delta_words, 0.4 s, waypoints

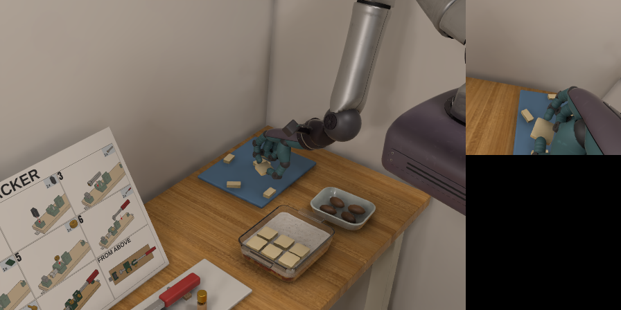R 91 854 1240, -37 92 -7, -52 -15 84, 15, tips 17 25 106, 17 67 108, 6 43 69, -10 41 61, -21 40 55. Camera 935, 2 55 83, 100 -3 0

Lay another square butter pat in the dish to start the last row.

R right 21 down 1 near 108 tipaway 5 ccw 13 tipleft 3 close 2t500501499i500498499m500500500r500499501l500500500
